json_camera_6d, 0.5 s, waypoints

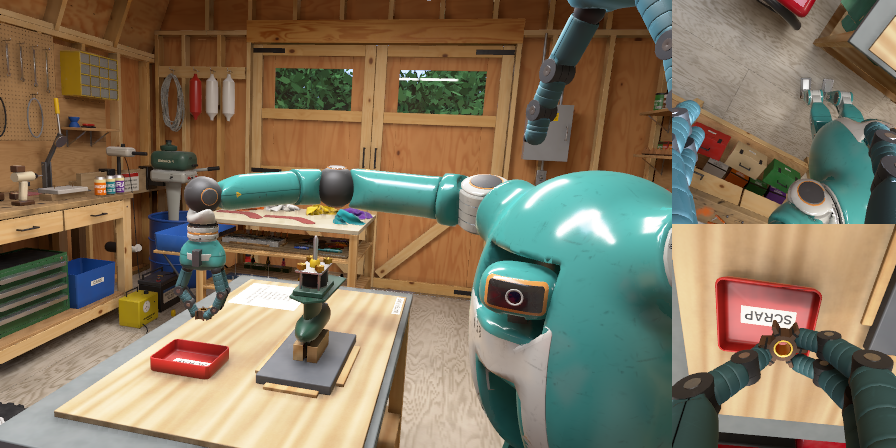R -271 174 987, -5 99 16, 100 5 -3, 13, tips 0 -16 145, 12 15 147, -12 13 146. L 198 -72 359, -5 98 17, -28 -18 94, 126, tips 0 75 145, 12 -74 147, -12 -74 147. Base. Camera 485, 5 -98 -17
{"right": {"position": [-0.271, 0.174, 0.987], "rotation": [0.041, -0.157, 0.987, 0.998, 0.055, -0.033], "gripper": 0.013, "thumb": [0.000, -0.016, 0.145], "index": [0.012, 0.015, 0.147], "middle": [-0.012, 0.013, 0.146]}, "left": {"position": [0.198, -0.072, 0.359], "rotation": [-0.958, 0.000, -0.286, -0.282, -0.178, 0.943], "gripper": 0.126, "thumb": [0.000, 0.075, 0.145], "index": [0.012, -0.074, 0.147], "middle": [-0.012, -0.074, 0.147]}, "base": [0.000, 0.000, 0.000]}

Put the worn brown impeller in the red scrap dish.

{"right": {"position": [-0.298, 0.214, 0.993], "rotation": [0.035, -0.158, 0.987, 0.998, 0.066, -0.025], "gripper": 0.000, "thumb": [0.000, 0.000, 0.138], "index": [0.012, 0.002, 0.142], "middle": [-0.012, 0.000, 0.141]}, "left": {"position": [0.198, -0.071, 0.358], "rotation": [-0.958, 0.001, -0.286, -0.282, -0.178, 0.943], "gripper": 0.126, "thumb": [0.000, 0.075, 0.145], "index": [0.012, -0.074, 0.147], "middle": [-0.012, -0.074, 0.147]}, "base": [0.000, 0.000, 0.000]}
